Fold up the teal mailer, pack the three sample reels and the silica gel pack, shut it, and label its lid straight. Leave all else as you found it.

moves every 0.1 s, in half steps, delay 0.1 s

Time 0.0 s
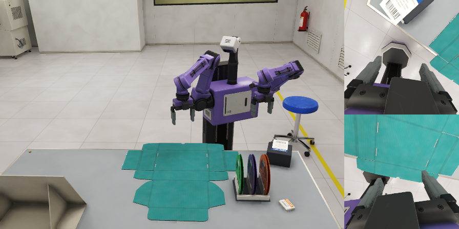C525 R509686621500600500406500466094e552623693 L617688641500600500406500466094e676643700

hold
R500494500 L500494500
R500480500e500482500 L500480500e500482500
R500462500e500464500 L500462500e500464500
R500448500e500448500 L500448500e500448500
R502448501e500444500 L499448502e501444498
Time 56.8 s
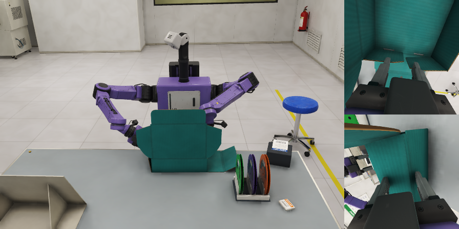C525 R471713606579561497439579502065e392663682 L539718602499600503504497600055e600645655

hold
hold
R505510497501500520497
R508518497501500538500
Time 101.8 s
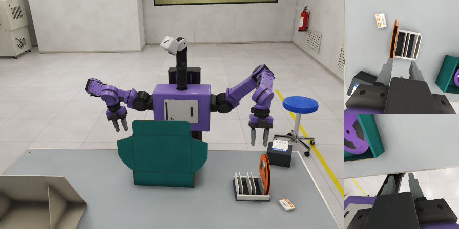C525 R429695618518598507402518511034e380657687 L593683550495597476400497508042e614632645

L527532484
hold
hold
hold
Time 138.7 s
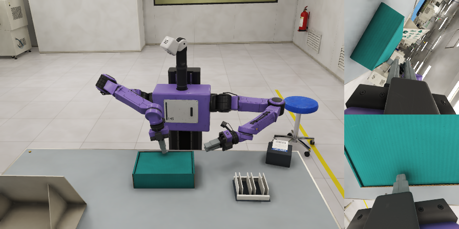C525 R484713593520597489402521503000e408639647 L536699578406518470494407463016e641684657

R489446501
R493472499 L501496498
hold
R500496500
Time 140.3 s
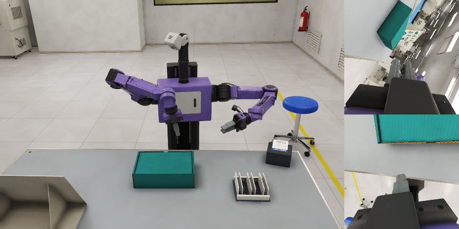C525 R503704619522597492403521486000e418637663 L560695615413518455500407463016e648685712

hold
hold
hold
hold
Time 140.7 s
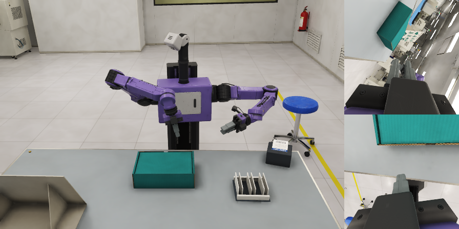C525 R502705618522597493403521487000e418637663 L559696613413518455500407462016e648685711

hold
R478500473501500496500 L527494505480516480500
R457496449501500493500 L555486516460530457500
R441494427502500491500 L579480522445542441500
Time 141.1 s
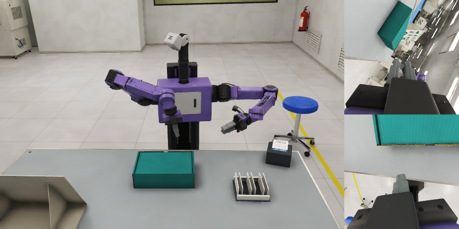C525 R501704616523597493403522487000e417637663 L561696614412520458494406467016e648685712

R435496419504498490500 L589482523439548433500
R432496417504498490500e470542489 L596486521437550432500
R432496417502498489500 L599490520436550430526
R432494417502500489500 L599494520436550430500
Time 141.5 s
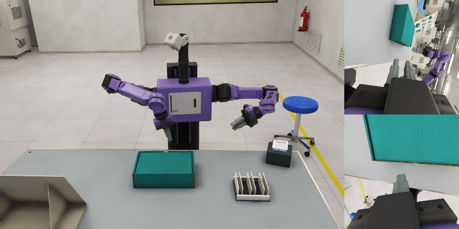C525 R491703604529596495405528486000e412643662 L575693617413540470457410505016e648685713

R431494418502500489500 L600496519436550430500
R432494417502500489500 L603498519436550430500
R432494417502500489500 L605502517437550432500
R432494417501500490500 L606504516436550430500
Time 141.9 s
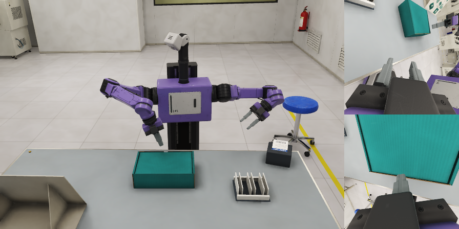C525 R480702590535594497407534486000e410649659 L591692620425560473435440548042e648684713

R434494418501500490500e512530471 L606506516436550430500
R434494418501498490500e519534466 L607504514436550430500
R434494418502498489500 L609506513436550430500
R432494417504500490500 L607508511437550429500
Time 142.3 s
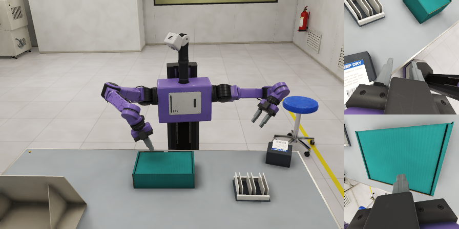C525 R469701577541591498409540486000e411653655 L608693623443575467439488578042e648687716

R437494420502500491500 L606514510437550429500
R455496442501500493500 L603518510437548429500
L600524511436548430500
L596530509436548430500
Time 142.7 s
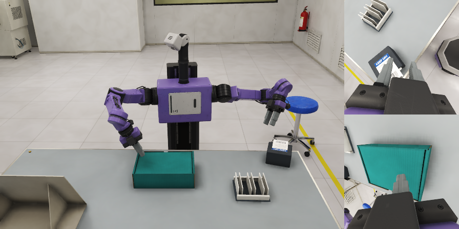C525 R460701565545589500412545486000e418658648 L625695624462579452467537587042e647693722

L588538508437548432500
L577554506444544440500
L564572506454536449500
L544590504469524465500
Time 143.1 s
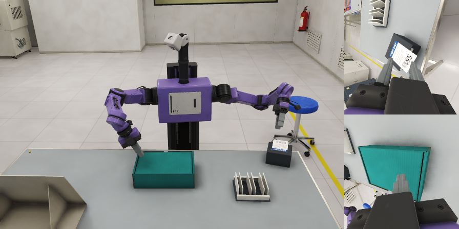C525 R459700565546589500412545486000e420659647 L639702626474571435508569572042e642707729

L526596504
L511574502
hold
hold
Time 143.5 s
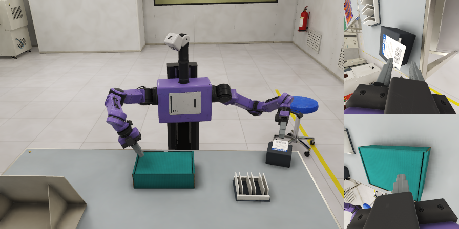C525 R459700565546589499412545486000e420659647 L644715626476567429521574563042e634719734

hold
hold
hold
L493504486e501504490
L488508471500498500500
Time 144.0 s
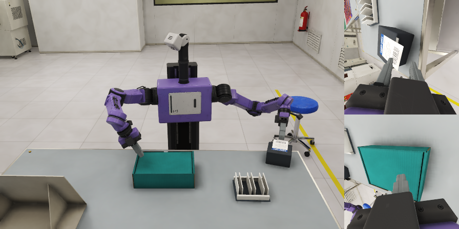C525 R459700565546589499412545486000e420659647 L644716626477567430521574564042e634720735

L483510461
L483510459
L488506471
hold
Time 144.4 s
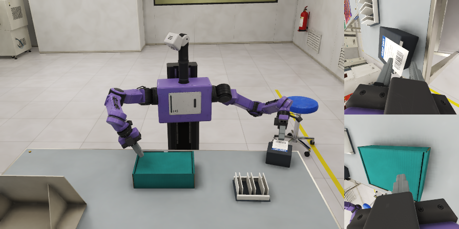C525 R459700565546589499412545486000e420659647 L641718620477567430521574564042e635720732

hold
hold
hold
L500500500500500500460
L500500500500500500460
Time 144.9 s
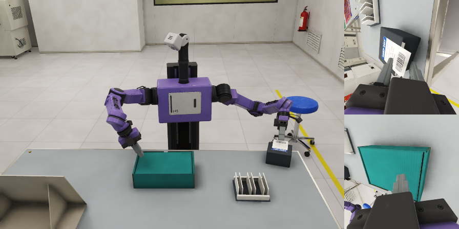C525 R459700565546589499412545486000e420659647 L641718619477567429521574564042e636719731

L500500500500500500460
hold
hold
hold
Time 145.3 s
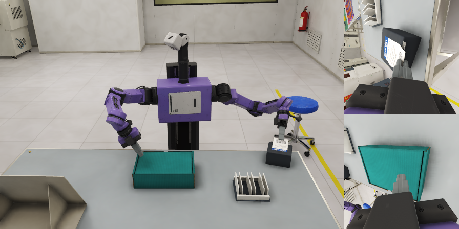C525 R459700565546589499412545486000e420659647 L641716620477566428521575562004e635719731

hold
hold
hold
hold
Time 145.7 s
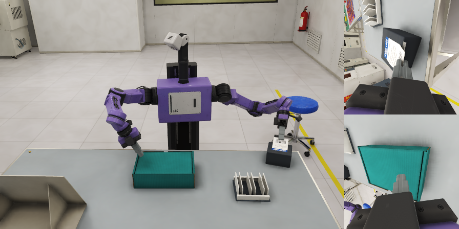C525 R459700565546589499412545486000e420659647 L641716619477565428522576561004e635720731

L498492493
L496468489
L496446486
L496434489e534438485
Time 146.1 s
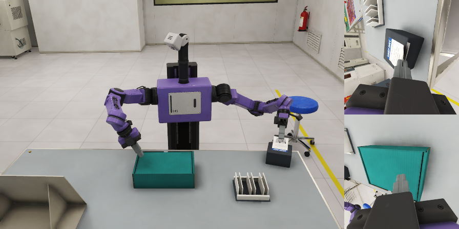C525 R459701565546589499412545486000e420659647 L640714618477566429522575562000e636718730

L495422488
L492420485
L492422482
L489422482
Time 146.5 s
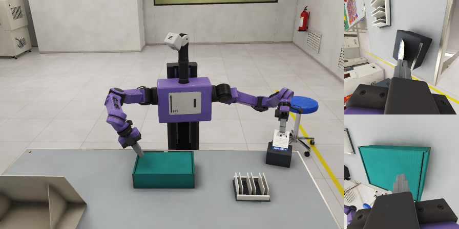C525 R459700565546589499412545486000e420659647 L640702616477567429521574564000e642709727

L466418481497498500500
L438418480496496502500
L399438475494494500500
L373466471492492501500
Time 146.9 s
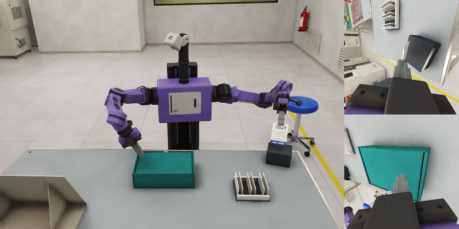C525 R459700565546589499412545486000e420659647 L634689613478566428519575563000e645700722

L356488470492492501500
L349498469492492501500
L346500469492492501500
L346502469492492501500
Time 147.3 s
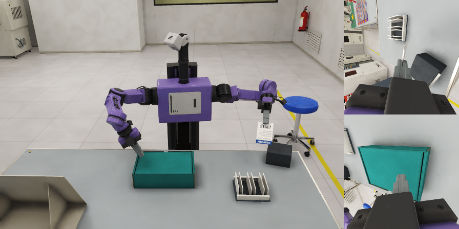C525 R459700565546589499412545486000e420659647 L611686608482563425517577561000e647693718

L346502469490492502500
L346504469490492502500
L345502470490492502500
L345504470492492501500
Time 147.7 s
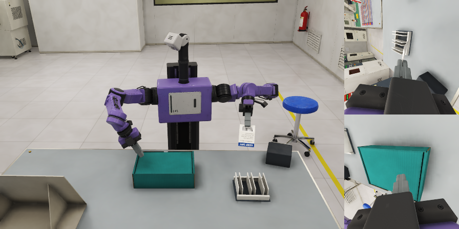C525 R459700565546589499412545486000e420659647 L587686603486560421513580558000e648679709

L344504469492492501500
L345504470492492501500e418356388
L345504470490494502500
L345504473490492502500
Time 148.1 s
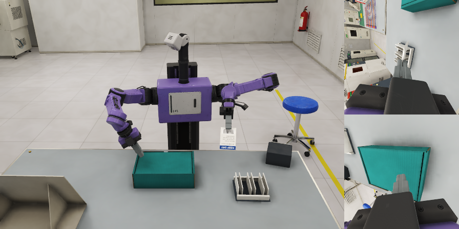C525 R459700565546589499412545486000e420659647 L562687598490556418510583555000e640657691

L345504473490492502500
L344506475492492501500e353420400
L344506475492492501500e345440409
L344506475492492501500e342458420
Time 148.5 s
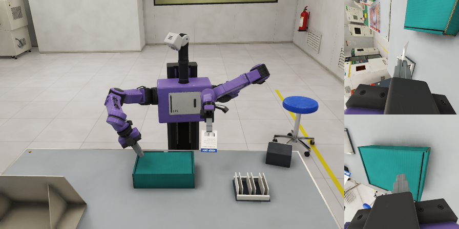C525 R459700565546589499412545486000e420659647 L538687593494552415507585552000e619639674

L344504475490492502500e335472433
L344504478490492502500e335486443
L344504478490492502500e335498454
L345506476492492501500e338512464
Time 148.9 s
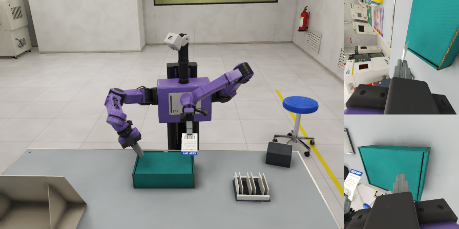C525 R459700565546589499412545486000e420659647 L513688589498549413504587548000e593633662

L354514473492492501500e344526472
L369526470492494501500e363548471
R500500500 L403542468493496502500e399558470
L440554468e433556473
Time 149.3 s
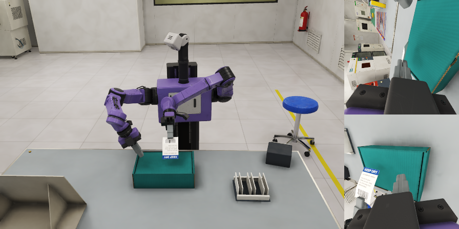C525 R459700565546589499412545486000e420659647 L490691585502545411502589545000e568637657

L471544475e463538481
L489526485
hold
hold
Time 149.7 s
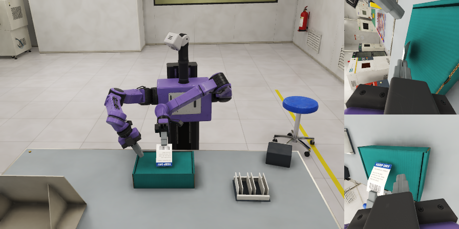C525 R459700564546589499412545486000e420659647 L485698581502544410501590544000e559644653

hold
hold
hold
hold
hold
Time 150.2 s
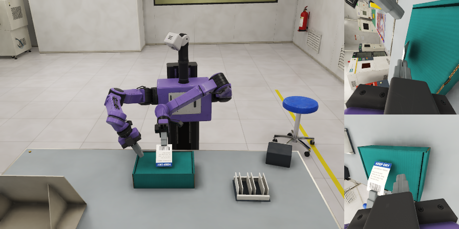C525 R459700565546589499412545486000e420659647 L485698581502544410501590544000e559644653

L503498500
hold
hold
L500500500
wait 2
R534508498 L500514500
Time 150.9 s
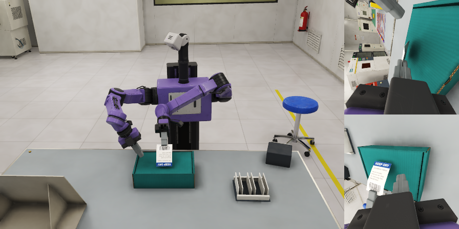C525 R459700565546589499412545486000e420659647 L485698581502544410501590544000e559644653

R566514494 L502528501
R594520492499500502500 L502540504
R600524492e537506482 L503544505
R594532492497500500500 L501544508500502500500
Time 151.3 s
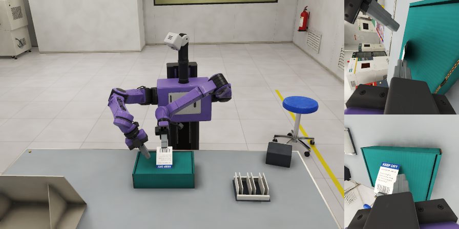C525 R469703564545589499412545486000e423659646 L485702581502544410501590544000e558645653

R582542495 L499544510e495518490
R564550497 L498544511
R545554497 L501542511
R527550500 L501530508
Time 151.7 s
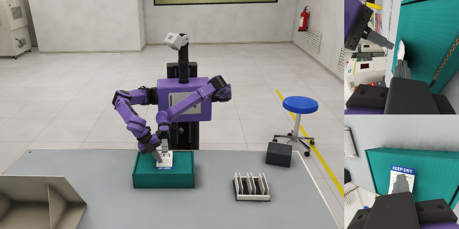C525 R482709563545589499412545486000e428660643 L485709583501544410502590544000e557647652

R511542499
R504528501 L500506503
R500518500
R500512500
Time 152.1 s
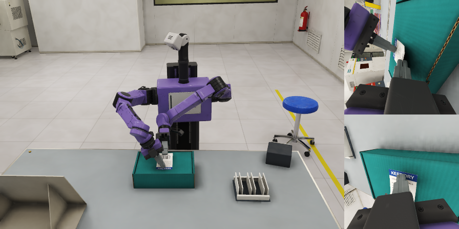C525 R484715563546589498412545486000e429663642 L485712583501544410502590544000e556649651

hold
hold
L500496500500500500514
L500492503
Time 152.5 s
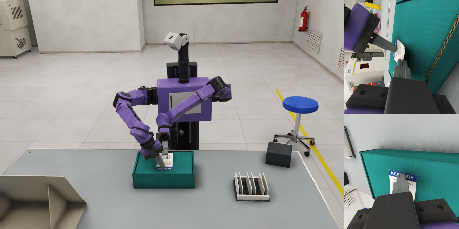C525 R484715563546589498412545486000e429663642 L485712583501543410502590543000e556649651

L500492524
L502494547e504480511
L502500568e500476516
L503504572e497478516
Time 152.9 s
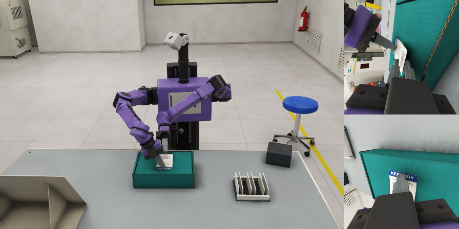C525 R484715563546589498412545486000e429663642 L485711588501543410502590543014e556647652

L502516555
R500510503 L501526530
R501510514506500500500 L501524511
R502512531510500501500
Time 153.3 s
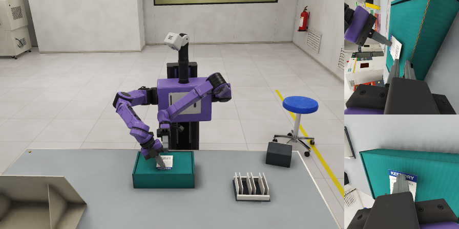C525 R484715563546589498412545486000e429663642 L485713596501543410502590543013e556644654

R502514547516500500500
R502514555520500502500 L500514500
R502514558521498500500
R502512558521498500500
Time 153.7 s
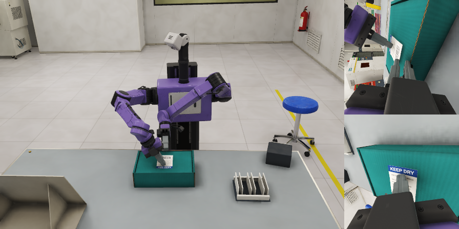C525 R484715569546589503412546490000e426662643 L485713597501542409502591542013e555644654

R503512561521498500500
R504512562523498501500
R503512561523498501500e478502510
R502510558524498500500
